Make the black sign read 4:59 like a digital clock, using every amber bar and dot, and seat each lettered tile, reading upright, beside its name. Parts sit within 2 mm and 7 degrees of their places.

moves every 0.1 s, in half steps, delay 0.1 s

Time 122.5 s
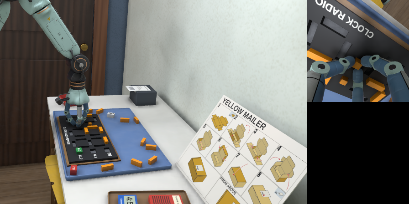C520 R435637551503600501461500592014t500485647i513508647m487508647e383509523

Ri503502499
Rm498501500
Rt500498500i502501500
R500498500t500495500i504502500m497502500
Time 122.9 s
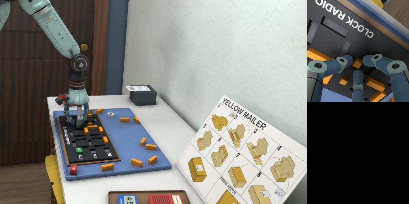C520 R435637551503600501461500592021t500482646i516509646m484509647e383509523

R500484500i504502500
R506470498500498500500m497502500
R530472490500488500500
R563482481501476502500
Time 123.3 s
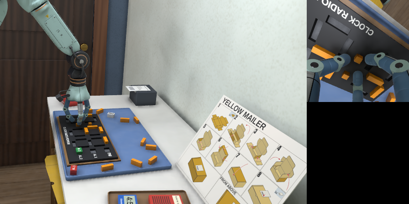C520 R436632551503600501459500591029t500477646i519511646m481511647e381508522

R594490473501464502500
R616492468500454500500
R619494465498452501500
R618498463498452501500
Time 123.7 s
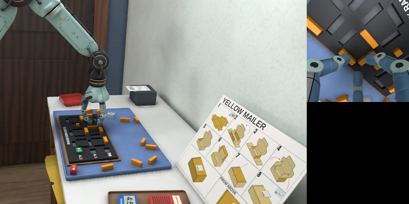C520 R458630544501600502435499576030t500477646i520511646m480511647e391512521

R621502464499452498500
R623504464499452498500
R623506464499452498500
R617512466499454498500
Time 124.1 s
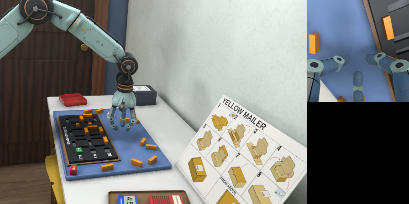C520 R488630535500600501410499543030t500477646i520511646m480511647e412529520

R590516473499464498500
R560518483499478496500
R529512493499488496500
hold
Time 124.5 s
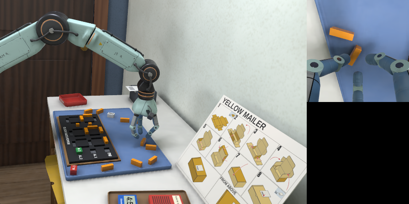C520 R502633531500600501403500525030t500477646i520511646m480511647e420540519

hold
hold
R499510503
R499520504
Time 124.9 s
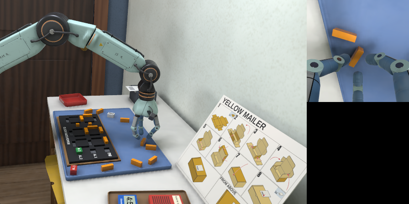C520 R502633531501600501403501524030t500477646i520511646m480511647e421540519

R501522502
R500518500t500505500i496498500m504498500
R500510500
R500504500t500505500i496498500m504497500
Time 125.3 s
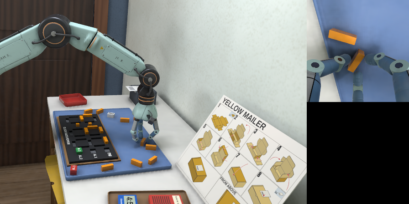C520 R502638531501600501403501524024t500481646i517510646m483510647e422542519

Rt500505500i496498500m504497500
Rt500505500i496498500m504497500
Rt500499500i496497500m501500500
Ri495497500
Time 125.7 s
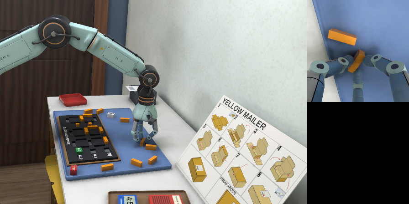C520 R502638531501600501403501524018t500483647i514509647m485509647e422542519

R500498500t500499499i495496499
R500480500t500503499i499498499m502498499
R496462499500502500500t500507497i497497497m506496497
R476458491500514500500
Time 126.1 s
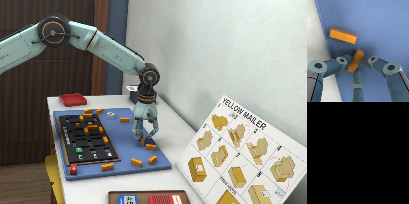C520 R501634531501600501403501525015t500483647i511507646m487508646e421540519

R451464480499526498500t500506498i497497498
R427476469499538498500t500505498m501497499
R410486464499548498500i498496499
R406494464499550498500
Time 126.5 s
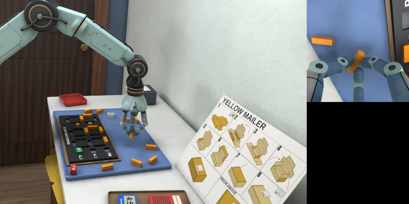C520 R487628525503600500414503550012t500483646i510507646m489508645e409526516

R405496462497550499500
R405498462497550499500
R405502462497550499500
R406504464496550501500
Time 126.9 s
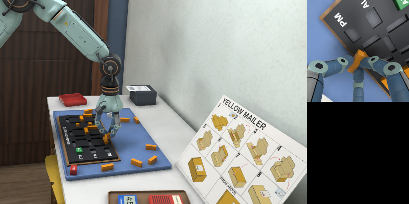C520 R468628518505600498435505576012t500483646i510507646m489508645e397516514

R410508464496548501500i499495498m500496500
R430514473498538501500
R454518481498524501500
R478522490498512501500
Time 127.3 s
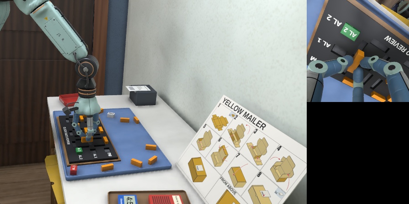C520 R450631510505600495464506593012t500483647i510507646m489507646e385509512

R495524497
R500516500
hold
hold
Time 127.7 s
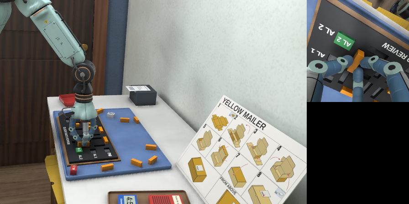C520 R449635510504600495466507594012t500483647i510507646m489507646e387509512

R500500500502500499500
R500502500506500498500
R500504500
R501508502
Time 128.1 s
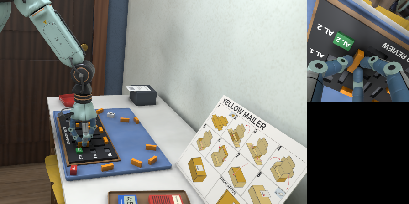C520 R449635510505600497466505594012t500483647i510507646m489507646e387509511

R501512502
R500512500
R500508500
hold
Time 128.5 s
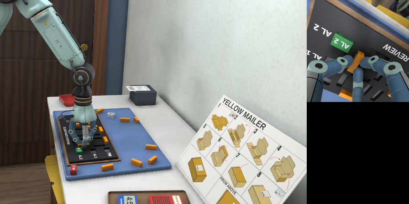C520 R449637510505600497466505594012t500483647i510506646m489507646e389510511

hold
R500500500t500503499i500498500m500498500
R500498500t500501500i500501500m500501500
Rt500498500i502501500m498501500
Rt500496500i504502500m496502500
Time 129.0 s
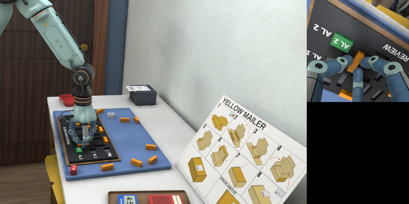C520 R449637510505600497466505594014t500482647i510507646m489508646e388510511

Rt500494499i508504500m492504500
Ri508504501
Rt500499500
R500498500m497501501
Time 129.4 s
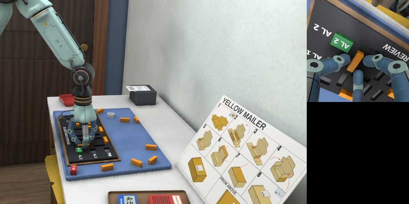C520 R449637510505600497466505594027t500476646i517510646m483511646e388510511

R500484500
R504470501500502500500
R529470505500506500500
R556480511503510501500
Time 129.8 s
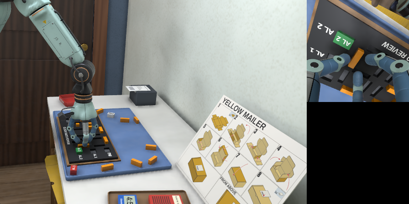C520 R450633510505600497466505594030t500477647i519512647m480512647e386509511

R585490516503514501500
R604494521501516502500
R611496523501518502500
R612498522503518501500
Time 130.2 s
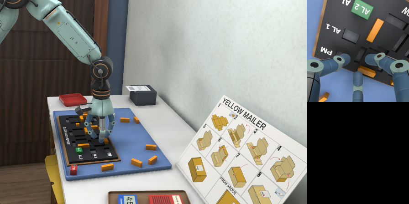C520 R467630514503600498476503597030t500477647i519512647m480512647e396515512

R612502522504518501500
R611504523502520499500
R611506525502520499500
R606510522504518499500
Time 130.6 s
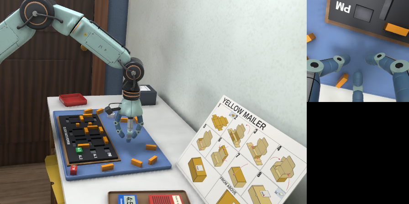C520 R495630519501600499492501600030t500477647i519512647m480512647e417535515

R583516515504514499500
R554518510502508499500
R525512505
R507504502
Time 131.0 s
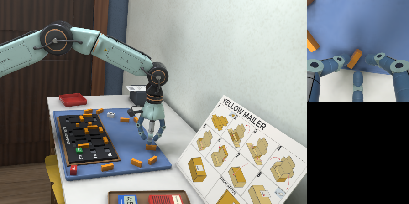C520 R510633523500600501501499600030t500477647i519512647m480512647e427549515

hold
hold
R502510499499502498500
R504520499499504498500
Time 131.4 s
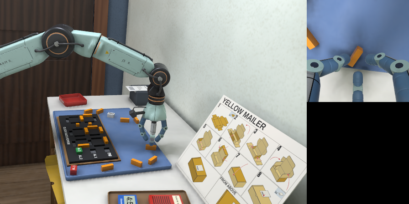C520 R511633523501600501501499600030t500477647i519512647m480512647e427549515

R502520499500504500500
R500516500
R500510500
R500506500
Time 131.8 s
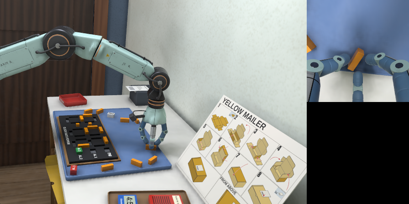C520 R511637523501600501503499600030t500477647i519512647m480512647e427551515

hold
hold
Rt500505500i496497500m505497500
hold
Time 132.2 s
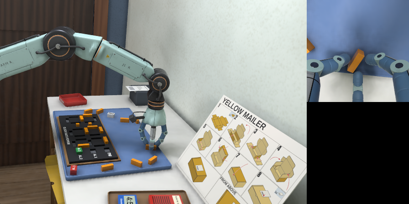C520 R511638523501600501503499600030t500477647i519512647m480512647e427551515

Rt500505500i496497500m505497500
Rt500505500i495497500m505497500
Rt500505500m505497500
Rt500500499i495497500m506497500
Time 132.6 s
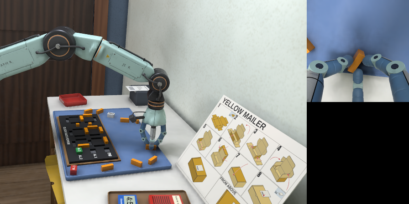C520 R511638523501600501503499600017t500483647i514508647m486508648e427551515

Ri495497499m502498499
Rt500500499i494496499
Rt500504499i498498499m504497498
Rt500508498i497497498m507495497
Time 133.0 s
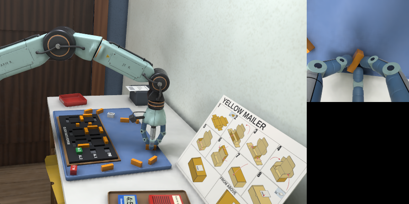C520 R511638523501600501503499600013t500481647i510506647m489507647e427551516

Ri497497497
Rt500506497m504496497
Ri498496498m501496499
Ri497497498m503496498
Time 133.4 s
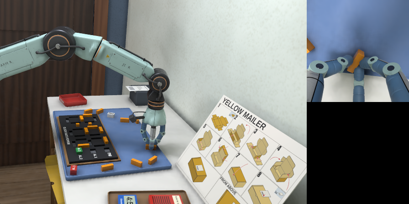C520 R511638523501600501503499600009t500482647i509507646m493507646e427551516

hold
R500496500
R500480500
R496462499500502500500
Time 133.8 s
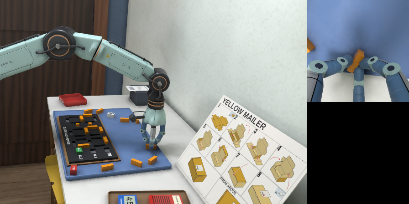C520 R511636523501600501503499600009t500482647i508507646m493507646e427550515

R470458497498520501500
R436464496498540501500
R403474494496558501500
R384486492496572501500
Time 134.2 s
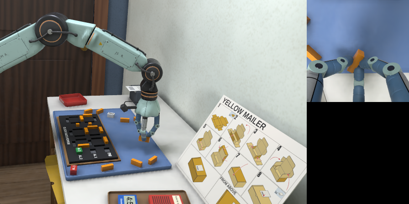C520 R498629522501600499530501595009t500482647i508507646m493507646e417535515

R375494493497576503500
R375498491496576506500
R373502491496578506500
R379508491497576505500
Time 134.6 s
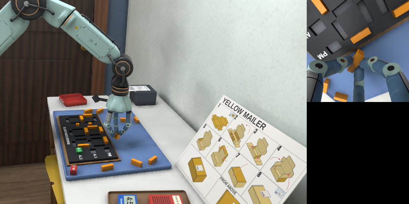C520 R474628520499600497573503568009t500482647i508507646m493507646e404521515

R405514493499560504500
R440518497499538504500
R472524499499518504500
R491526499
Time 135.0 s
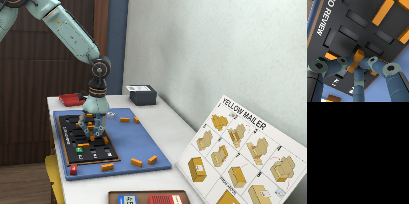C520 R456631519496600498593505536009t500482647i508507646m493507646e393513514

R500516500
hold
R500500500
hold
hold
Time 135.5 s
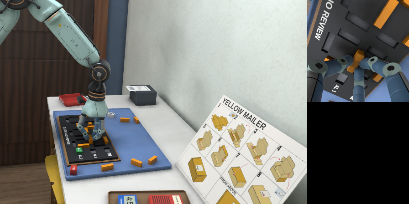C520 R456634519495600498593506535009t500482647i508507646m493507646e395514514

R499500498503500495500
R497502499503500491500
R497504499
R500508500
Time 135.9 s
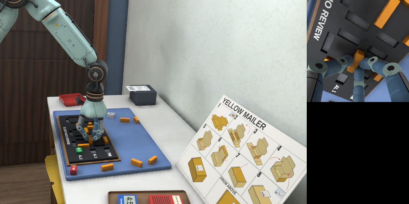C520 R455635518499600499594501535009t500482647i508507646m493507646e393513514

R500512500
R500514500
hold
R500502500
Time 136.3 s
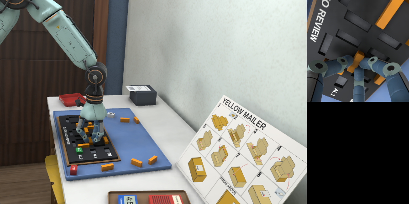C520 R455637518499600499594502535009t500483646i508507646m493507646e395514514

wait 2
R500500500t500503499i499498499m502498499
Rt500499500i499500500m501500500
R500498500t500498500i502501500m498501500
Rt500496500i504502500m496502500
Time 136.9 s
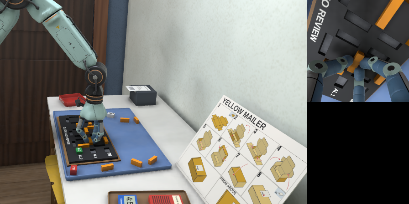C520 R455637518499600499594502535011t500481647i509507646m493507646e395514514

R500500500t500493500i510505500m488505500
Ri509504501
Rt500499500i507502501m492503501
R500498500
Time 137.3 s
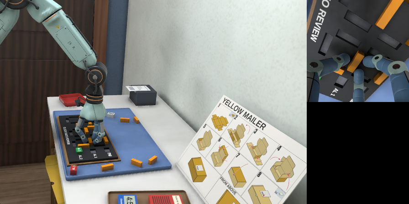C520 R455637518499600499594502535026t500475647i516511646m484511646e395514514

R500482500
R504468499500502500500t500501500
R527472491500514500500
R555480482500526500500
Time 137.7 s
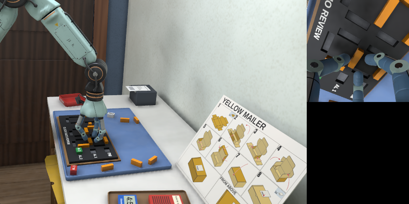C520 R456633518499600499594501535029t500477647i519511647m481512647e393513514

R581488471500538500500
R599494463501546497500
R605496461501548497500
R605498461499550498500
